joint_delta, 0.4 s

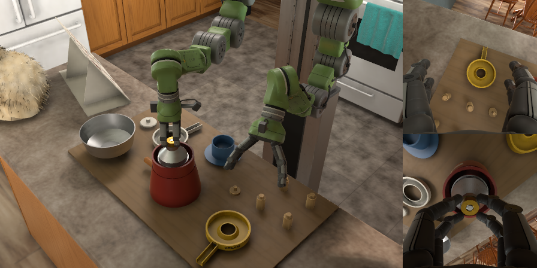R joints -23 45 41 29 118 150 95, 619 32 223, 0 0 -100, 70 72 0, 22, tips 18 -19 146, 18 19 146, -18 19 147, -18 -19 147. L joints 11 -17 68 85 135 119 -124, 572 321 246, 61 21 -77, 33 -94 0, 126, tips 18 74 147, 18 -75 146, -18 -75 146, -18 74 146. Torso joints 807. Base. Camera 1249 840 1057, -53 -57 -63, -72 69 -1

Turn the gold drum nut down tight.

R500496563409555432093494t500504500i500496500m500496500r500504500 Lt500499500i500500500m500500500r500500500 B500500500
